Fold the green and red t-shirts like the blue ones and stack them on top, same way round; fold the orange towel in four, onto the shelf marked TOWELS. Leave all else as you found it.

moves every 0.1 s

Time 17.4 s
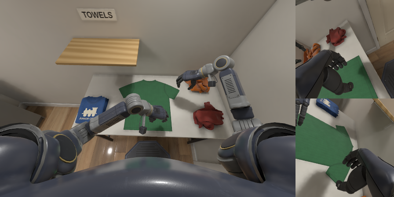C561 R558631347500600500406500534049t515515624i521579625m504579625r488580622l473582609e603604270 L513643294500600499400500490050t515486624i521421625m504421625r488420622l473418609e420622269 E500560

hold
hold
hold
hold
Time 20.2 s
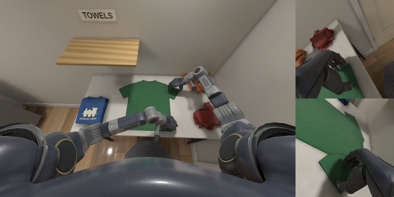C560 R553668365500600500402500518049t515515624i521579625m504579625r488580622l473582609e588604289 L531668289500600500400500500044t515483624i521424625m504423625r488423622l473421609e431625271 E500560

R499503499
hold
hold
hold
R499500499 L500501499
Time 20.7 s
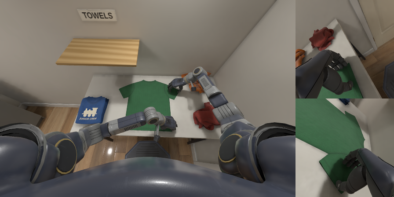C560 R553669365500600500402500518049t515515624i521579625m504579625r488580622l473582609e588605289 L531668289500600500400500500044t515483624i521424625m504423625r488423622l473421609e431625271 E500560

R499502499 L500503499
R499503499 L499503499
R500502499 L499503499
R500501499
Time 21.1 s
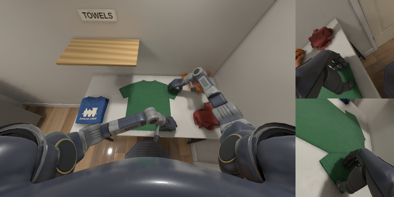C560 R553670365500600500402500517049t515515624i521579625m504579625r488580622l473582609e588605289 L531670289500600500400500500044t515483624i521424625m504423625r488423622l473421609e431625270 E500560

L499500499
hold
Lm500501501
hold
Lt500500501
R499501499t499499501 L499501499
hold
R500502499 L499502499
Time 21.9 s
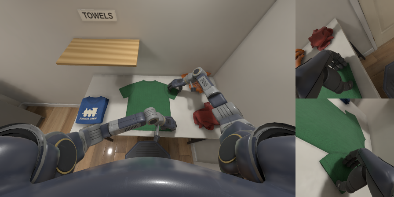C560 R553670365500600500402500518049t515514625i521579625m504579625r488580622l473582609e588605290 L531670289500600500400500500044t515482625i521424625m504424626r488423622l473421609e431625270 E500560

Lt500501500m500500499
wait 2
Ri500501501
R499502499t500504500i500496501m500497501r500496500l500496500 Lt500496500i500504500m500503501r500504500l500504500
Ri500495500m500496500r500495500l500495500 L498501500t500495500i500505500m500504501r500505500l500505500
